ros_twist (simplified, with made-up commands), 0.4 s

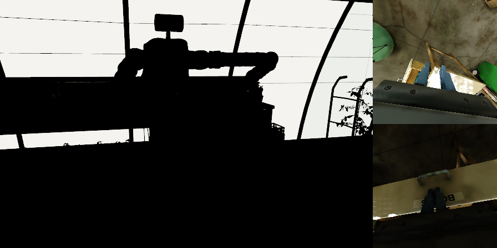R 532 47 748, 47 -1 -88, 1 100 -1, 7. L 589 451 999, 22 -1 -98, 94 25 21, 26. Base. Camera 2051 -315 1282, -95 22 -23, 22 97 1

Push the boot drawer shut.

right_twist: {linear: {x: 0.143, y: 0.000, z: -0.001}, angular: {x: 0.00, y: -0.14, z: 0.00}}
right_gripper: {position: 0.008}
left_twist: {linear: {x: 0.000, y: 0.000, z: 0.000}, angular: {x: 0.00, y: 0.00, z: 0.00}}
left_gripper: {position: 0.026}
cmd_vel: {linear: {x: 0.000, y: 0.000}, angular: {z: 0.000}}
